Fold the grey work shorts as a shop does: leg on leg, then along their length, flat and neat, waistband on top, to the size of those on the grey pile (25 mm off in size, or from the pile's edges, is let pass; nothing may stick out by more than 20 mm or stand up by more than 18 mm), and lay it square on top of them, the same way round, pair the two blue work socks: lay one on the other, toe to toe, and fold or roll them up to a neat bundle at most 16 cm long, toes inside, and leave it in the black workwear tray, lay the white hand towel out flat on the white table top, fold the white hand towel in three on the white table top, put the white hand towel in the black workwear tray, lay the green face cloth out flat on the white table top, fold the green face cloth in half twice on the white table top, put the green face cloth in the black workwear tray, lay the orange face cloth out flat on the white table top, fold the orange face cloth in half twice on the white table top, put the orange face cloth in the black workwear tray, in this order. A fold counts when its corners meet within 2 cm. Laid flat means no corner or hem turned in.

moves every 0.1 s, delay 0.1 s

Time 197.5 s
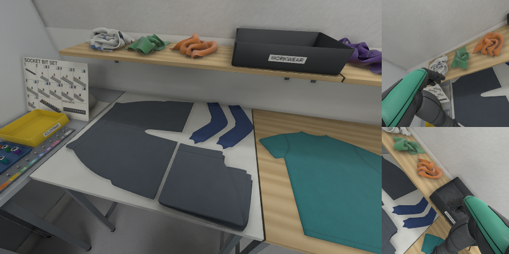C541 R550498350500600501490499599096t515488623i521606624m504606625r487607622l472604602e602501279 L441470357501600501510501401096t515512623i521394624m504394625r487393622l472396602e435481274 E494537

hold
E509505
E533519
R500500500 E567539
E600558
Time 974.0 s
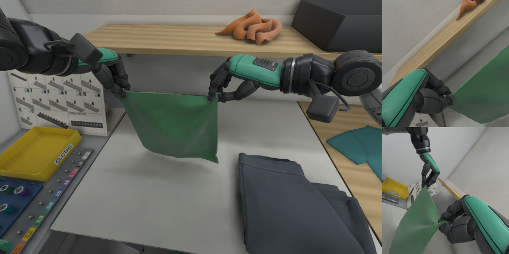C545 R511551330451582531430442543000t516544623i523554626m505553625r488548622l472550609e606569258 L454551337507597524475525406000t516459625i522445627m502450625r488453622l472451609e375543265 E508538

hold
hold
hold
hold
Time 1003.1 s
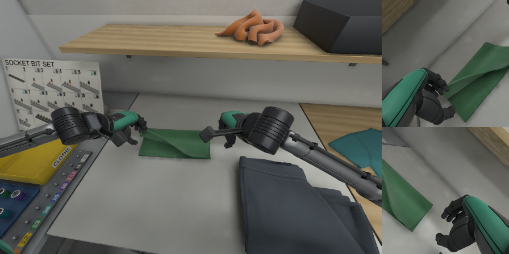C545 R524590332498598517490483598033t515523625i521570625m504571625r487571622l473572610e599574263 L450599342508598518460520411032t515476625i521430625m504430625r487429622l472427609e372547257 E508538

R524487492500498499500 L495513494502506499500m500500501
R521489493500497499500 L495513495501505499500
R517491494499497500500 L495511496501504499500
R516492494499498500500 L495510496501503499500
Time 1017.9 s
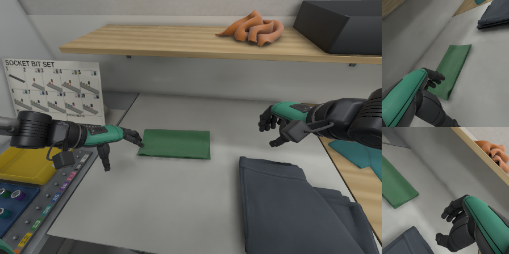C545 R549577323497598517479483596033t515523625i521570625m504571625r487571622l473572610e620555239 L444599324510599503429509430096t515512623i521394624m504395625r487399622l472401605e389491263 E508538

L499499501501499500500m500499500
L496497505502497500500
L492495509503494501500
L489493513503492501500
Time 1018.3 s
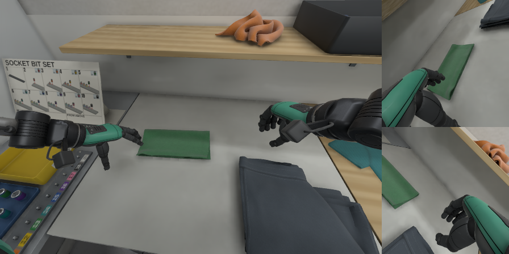C545 R549577323497598517479483596033t515523625i521570625m504571625r487571622l473572610e620555239 L443599325510599505431511428096t515512623i521394624m504394625r488393622l472396602e387492261 E508538

L487492515504490500500
L485491517504488500500
L483491517504487500500e484518483
L483491516503487500500e482523482
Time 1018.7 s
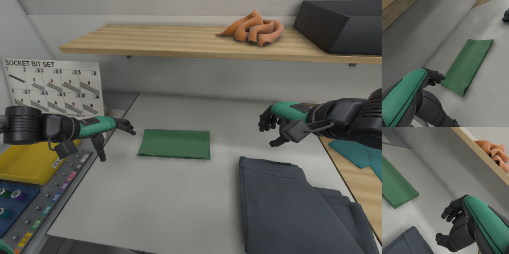C545 R549577323497598517479483596033t515523625i521570625m504571625r487571622l473572610e620555239 L437595333508599512444515419096t515512623i521394624m504394625r488393622l472396602e383496256 E508538

L486492514501487500500e482528484
L490493512499487499500e483532486
L495495510498488498500e484536489
L501496508496490497500e486539494
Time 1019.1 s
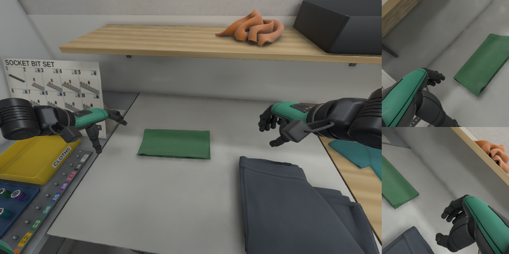C545 R549577323497598517479483596033t515523625i521570625m504571625r487571622l473572610e620555239 L431592338508599514461516409096t515512623i521394624m504394625r488393622l472396602e375507249 E508538

L508499508495495497500e489545502
L517504510494502497500e494550514
L527507512494508498500e499550523
L536507511495512498500e505547530
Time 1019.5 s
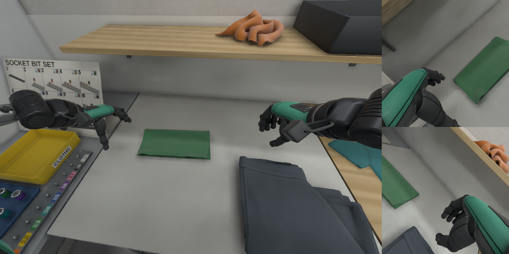C545 R549577323497598517479482596033t515523625i521570625m504571625r487571622l473572610e620555240 L436592342512599506465510407096t515512623i521394624m504394625r488393622l472396602e371526250 E508538

L544505509495517499500e511544534
L550502509498522501500e518537541
L553503507499525502500e523530543
L555500506501526502500e527523543
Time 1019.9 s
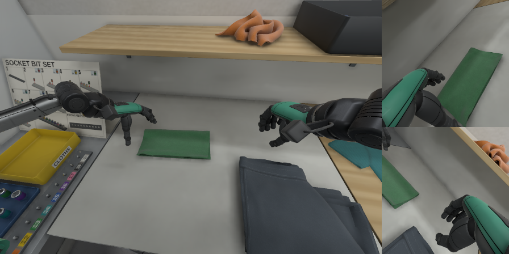C545 R549577323497598517479483596033t515523625i521570625m504571625r487571622l473572610e620555239 L456595346512599496440504420096t515512623i521394624m504394625r488393622l472396602e375545265 E508538

L556497504503527502500e530517541
L555495500504528503500e533511540
L552492497504528504500e534504537
L548491495505526504500e534500533
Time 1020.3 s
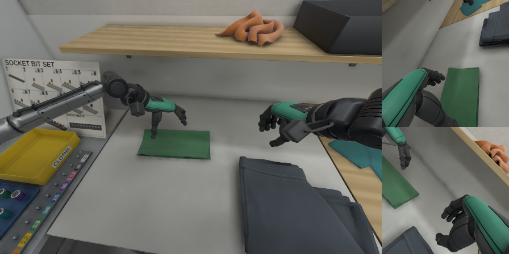C545 R549577323497598517479483596033t515523625i521570625m504571625r487571622l473572610e620555239 L480594347505600496413503452096t515512623i521394624m504394625r488393622l472396602e389553284 E508538

L544491493505524504500e532497529
L539491492505523505500e530494525
L533491492505521505500e528492521
L527492492504517504500e524492516
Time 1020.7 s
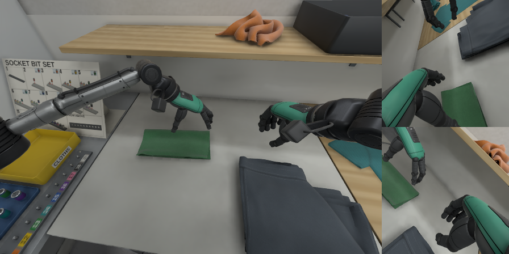C545 R549577323497598517479483596033t515523625i521570625m504571625r487571622l473572610e620555239 L498590344497600503401498487096t515512623i521394624m504394625r488393622l472396602e403552297 E508538

L521494493503514503500e519494512
L516494495503511502500e515494509
L511496496502507501500
L506498498501503501500
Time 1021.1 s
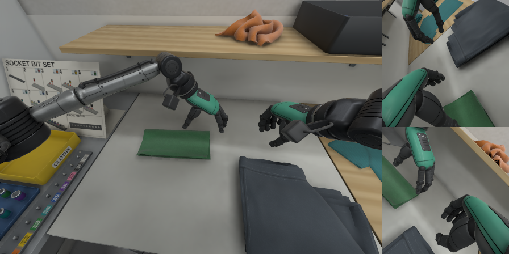C545 R549577323497598517479483596033t515523625i521570625m504571625r487571622l473572610e620555239 L507587342494599508400493506096t515512623i521394624m504394625r488393622l472396602e412549303 E508538

hold
hold
L501506500t500499500i500503501m500501500r500501500l500501500
L502513501t500496501i500506502r500506500l500504502
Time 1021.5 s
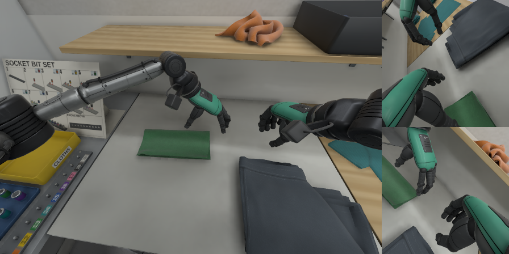C545 R549577323497598517479483596033t515523625i521570625m504571625r487571622l473572610e620555239 L508588341493599509401492507096t515512623i521394624m504394625r488393622l472396602e414549304 E508538

L502516501t500481504i500514503m500507501l500504502
L502516501t500493501i500506500m500505500r500503500l500502501
L503516501t500496500i500503499m500505500r500504500
L503516501t500502499i500500499m500504500r500504500l500503502
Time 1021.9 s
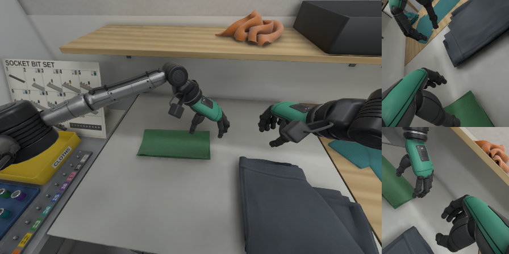C545 R549577323497598517479483596033t515523625i521570625m504571625r487571622l473572610e620555239 L509595342493599509401492507083t515500626i521405626m504399626r488399622l472400604e415552304 E508538

L502516501t500499499i500502500m500505500l500506503
L502516501501501499500t500497500i500505500m500505500r500504500l500505503
L503516501t500497500m500504500r500504500l501506503
L503516501t500496500i500504500m500505500r500506500l500502501
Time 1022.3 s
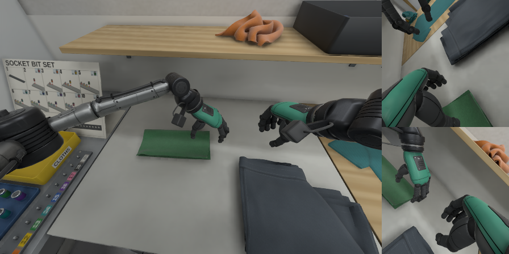C545 R549577323497598517479483596033t515523625i521570625m504571625r487571622l473572610e620555239 L510602343494599509401493508078t515500625i521408625m504405625r488404622l472404607e416555303 E508538

L503516501t500496500i500505500m500505500l500503501
L502516501t500494500i500505500m500507500r500506500l500505501e502503500
L502516501t500496500i500505500l500505501
L502515501t500496500i500505500m500505500r500504500l500504500
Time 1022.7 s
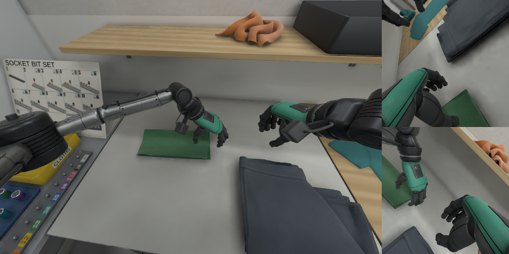C545 R549577323497598517479483596033t515523625i521570625m504571625r487571622l473572610e620555239 L511609343494599510401493508067t515495625i521414625m504412626r488411622l473413610e417557303 E508538

L501513500t500497500m500505500r500504500l499500499
L501509500t500496500i500503500m500505500r500505500l499498499
L500508500r500505500l499497498
L500508500t500496500i500502500m500503500r500504500l499497498
